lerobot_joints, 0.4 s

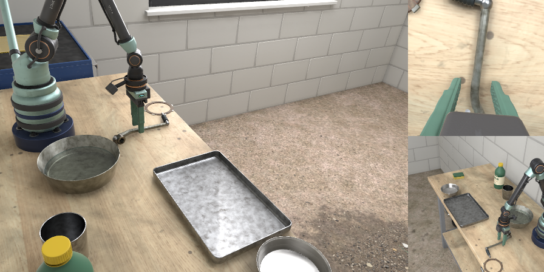R joints 18 20 138 22 -20, 275 -89 26, 1 0 -100, 4 -100 0, 42. Camera -48 -1026 619, 45 72 -54, 87 -49 7
{"j1.pos": 17.9, "j2.pos": 20.0, "j3.pos": 137.7, "j4.pos": 21.9, "j5.pos": -20.1, "grip.pos": 52}

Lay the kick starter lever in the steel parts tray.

{"j1.pos": 18.0, "j2.pos": 23.2, "j3.pos": 137.3, "j4.pos": 19.0, "j5.pos": -20.2, "grip.pos": 52}
